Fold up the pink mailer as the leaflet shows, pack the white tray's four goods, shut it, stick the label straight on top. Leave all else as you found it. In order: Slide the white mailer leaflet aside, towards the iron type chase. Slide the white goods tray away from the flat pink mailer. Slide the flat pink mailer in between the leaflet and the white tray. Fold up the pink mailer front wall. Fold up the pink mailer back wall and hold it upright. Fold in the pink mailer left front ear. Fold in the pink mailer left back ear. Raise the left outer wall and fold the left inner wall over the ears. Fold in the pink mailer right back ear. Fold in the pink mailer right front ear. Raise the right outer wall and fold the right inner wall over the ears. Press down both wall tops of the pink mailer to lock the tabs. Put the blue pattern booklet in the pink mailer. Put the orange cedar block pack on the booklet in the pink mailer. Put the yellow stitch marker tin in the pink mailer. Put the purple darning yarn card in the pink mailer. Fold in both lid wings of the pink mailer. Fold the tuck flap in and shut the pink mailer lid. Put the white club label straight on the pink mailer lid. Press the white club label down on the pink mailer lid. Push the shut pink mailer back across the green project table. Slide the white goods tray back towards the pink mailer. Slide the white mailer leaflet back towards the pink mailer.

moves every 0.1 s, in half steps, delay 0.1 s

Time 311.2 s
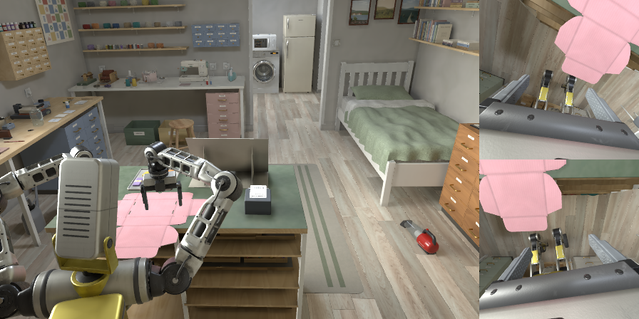C525 R425668513500600500599500517110e486628476 L362669512500600500599500517110e308628465

hold
R500496500 L500496500
R500486500e500486500 L500486500e500486500
R500470500e500468500 L500470500e500468500
R500458500e500458500 L500458500e500458500
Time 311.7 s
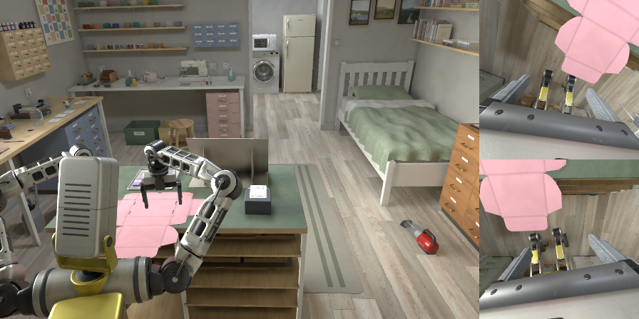C525 R425664513500600500599500517110e485624476 L362666512500600500599500517110e308624465

R500450500e498456499 L500450500e502456501
R500450500e498456499 L500450500e502456501
R500454500e498456499 L500454500e502456501
R500458500e500458500 L500458500e500458500
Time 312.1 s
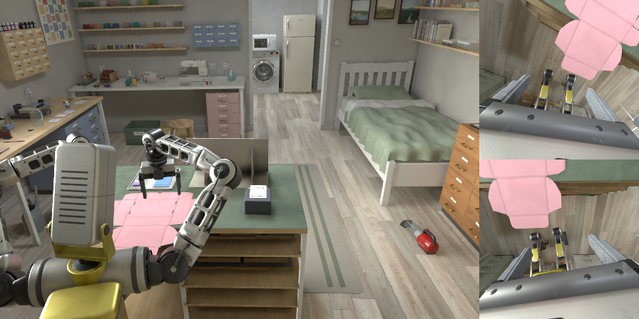C525 R425653513500600500599500517110e485615476 L362655512500600500599500517110e309615465

R500460500e500460500 L500460500e500460500
R500462500e500462500 L500462500e500460500
R500462500e500462500 L500462500e500460500
R500462500e500460500 L500462500e500460500
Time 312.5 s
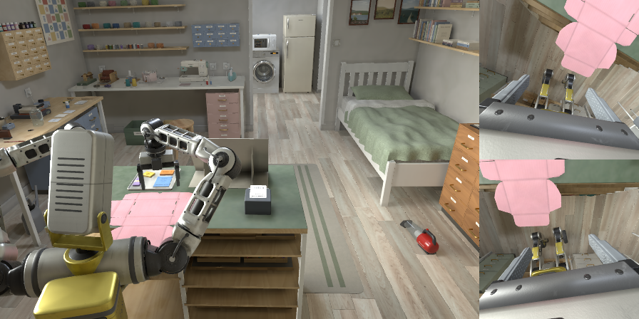C525 R425645513500600500599500517110e485606476 L362646512500600500599500517110e309606465

R500460500e500460500 L500460500e500460500
R500462500e500460500 L500462500e500460500
R500470500e502462501 L500470500e498462501
R500484500e504474501 L500484500e496474501
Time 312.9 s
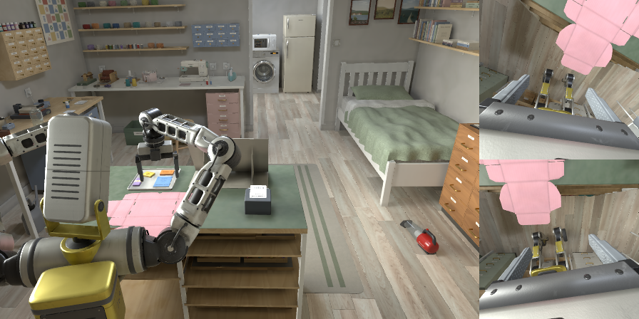C525 R425637513500600500599500517110e485597476 L362638512500600500599500517110e309597465

hold
hold
hold
hold
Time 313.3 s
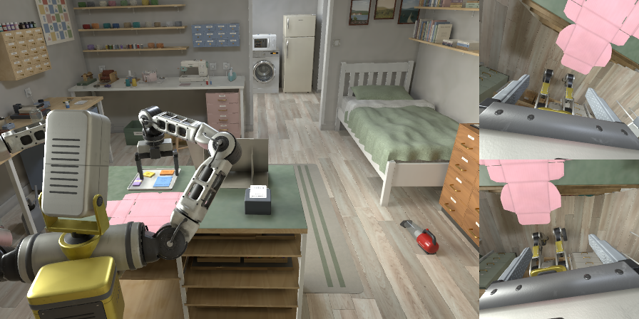C525 R425636513500600500599500517110e486596476 L362638512500600500599500517110e308596465

hold
B500500498
B500500494
B500500487
B500500480
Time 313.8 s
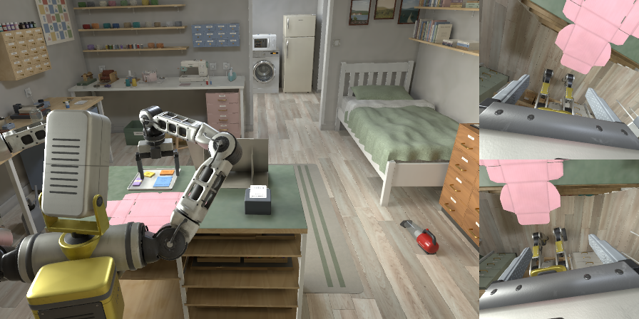C525 R427636512500600500599500515110e487596474 L363638513500600500599500515110e309596467

B500500474
L502500501 B500500468
B500500461
R502500499 B500500455
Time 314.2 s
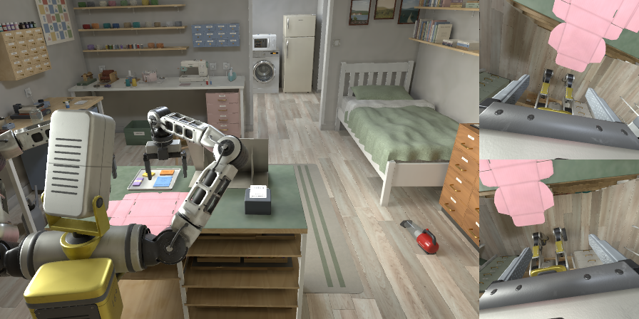C525 R436636509500600500600500505110e492596465 L373638515500600500600500505110e315596475

B500500450
B500500445
B500500440
B500500436
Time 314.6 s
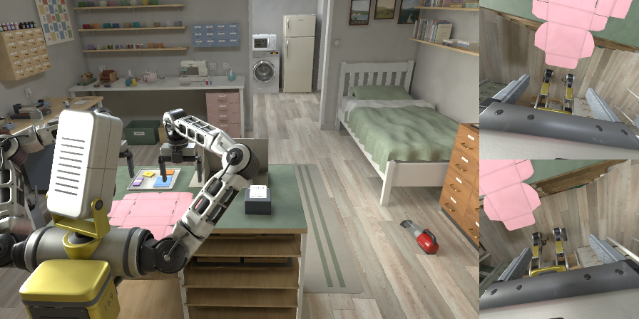C525 R451636500500600500599500489110e499596448 L390638518500600500599500489110e325596487

B500500432
B500500428
L502500499 B500500425
B500500422
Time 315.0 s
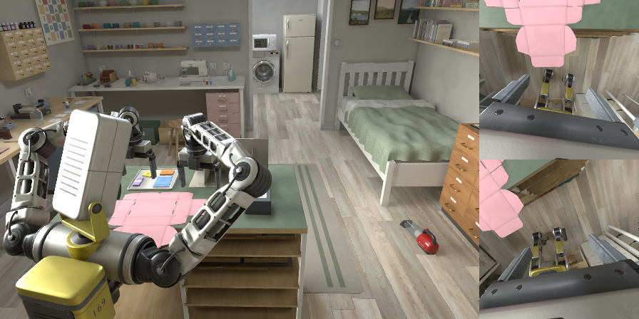C525 R467636486500600500595500467110e503596425 L412638516500600500595500468110e342596501

B500500419
B500500417
B500500417
B500500416
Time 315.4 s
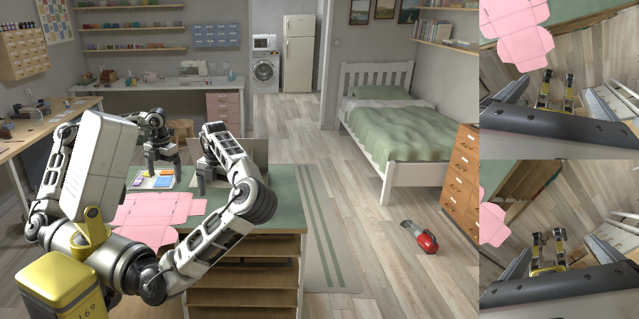C525 R482636466500600500583500445110e502596398 L436638509500600500584500445110e365596511

B500500416
B500500416
B500500416
B500500417
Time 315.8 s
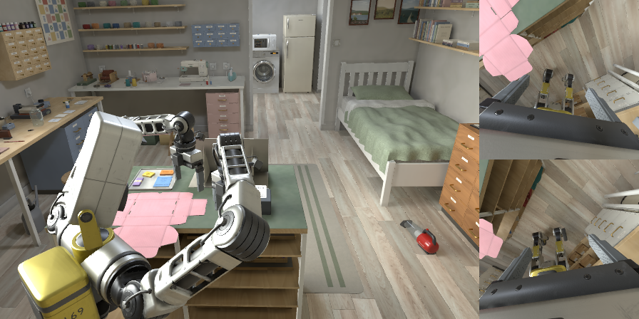C525 R492636442500600500567500425110e493596371 L458638495500600500567500426110e390596515

B500500420
B500500422
R500500500 B500500425
B500500428
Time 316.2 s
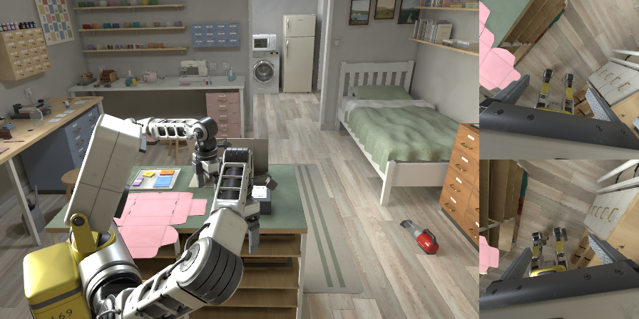C525 R495636418500600500547500412110e480596349 L475638478500600500547500412110e414596513

B500500432
B500500436
L499500502 B500500440
B500500445
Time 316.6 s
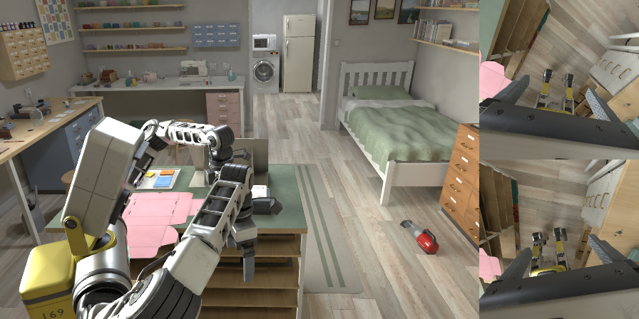C525 R493636398500600500529500404110e464596333 L485638461500600500529500404110e432596508

B500500450
B500500456
B500500462
B500500468
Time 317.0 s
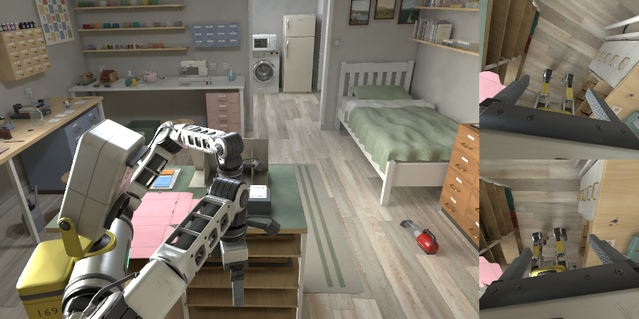C525 R490636384500600500515500401110e452596324 L490638448500600500515500401110e444596502

L499500502 B500500474
R501500502 B500500480
B500500487
B500500493
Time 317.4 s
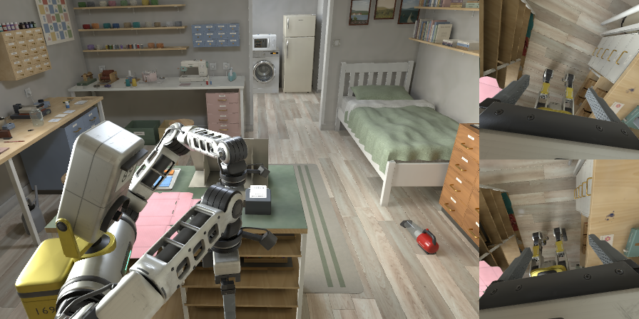C525 R488636379500600500509500400110e446596321 L492638442500600500509500400110e450596499

B502500498
B506500500
B513500501
L502500501 B520500500
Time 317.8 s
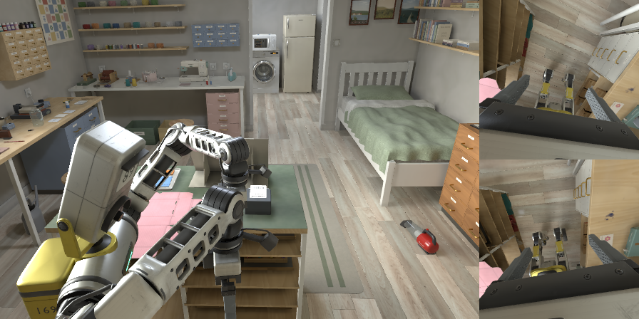C525 R490636379500600500509500400110e449596321 L494638442500600500509500400110e452596499

B527500500
B533500500
B539500500
B544500500
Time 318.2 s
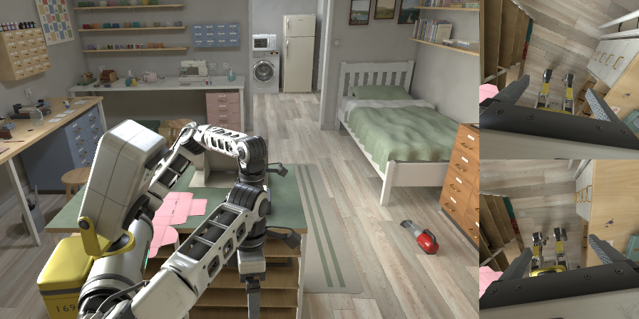C525 R504636380500600500509500400110e463596322 L508637443500600500509500400110e466596500

B549500501
B554500501
B558500500
B562500500
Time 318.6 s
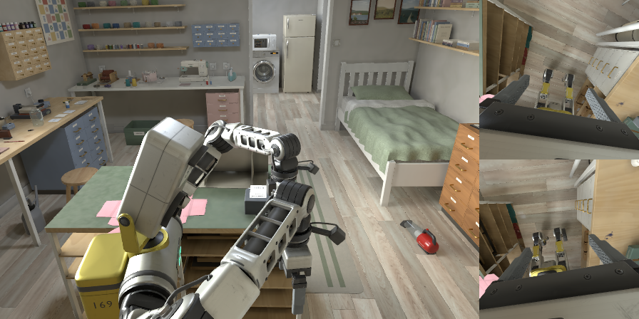C525 R527636382500600500509500400110e486596325 L531637445500600500509500400110e489596502

B565500501
B567500501
B569500500
B571500500
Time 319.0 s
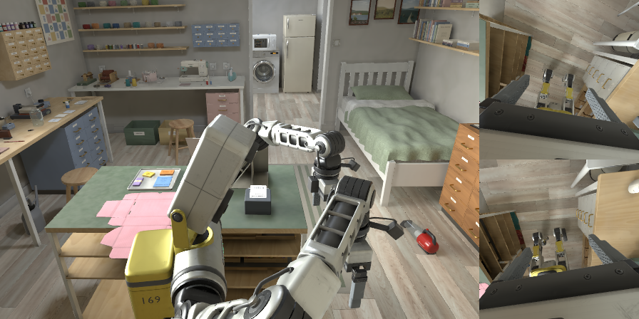C525 R553636384500600500509500400110e508596327 L557638448500600500509500400110e511596504

B573500501
B573500501
B572500500
B571500500
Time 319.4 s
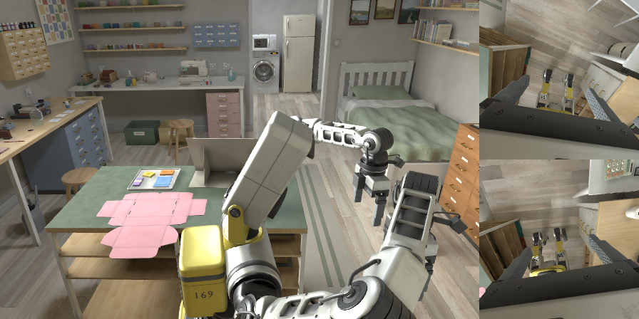C525 R588636388500600500509500400110e547596330 L592638451500600500509500400110e550596508

B570500501
B568500501
B565500500
B561500500
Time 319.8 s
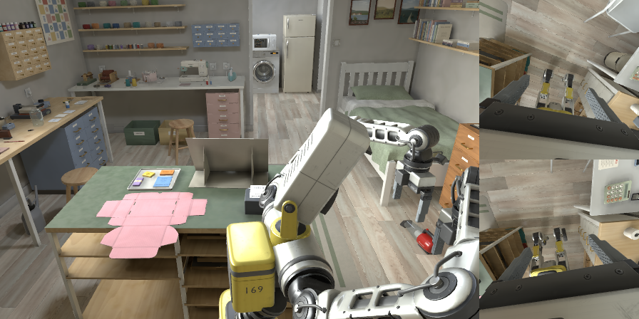C525 R618636391500600500509500400110e577596333 L622638454500600500509500400110e579596510

B558500501
B554500501
B549500500
B543500500
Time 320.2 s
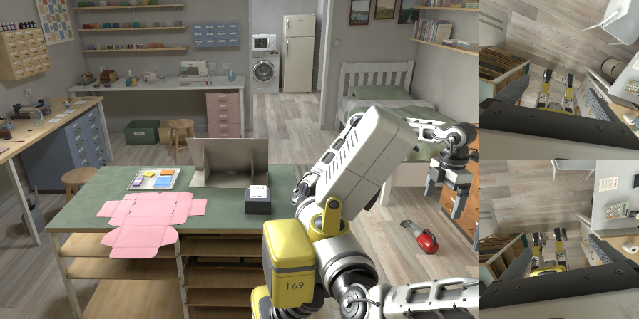C525 R642636393500600500509500400110e601596335 L646638456500600500510500400110e603596513

B538500500
B532500500
B526500500
B520500500
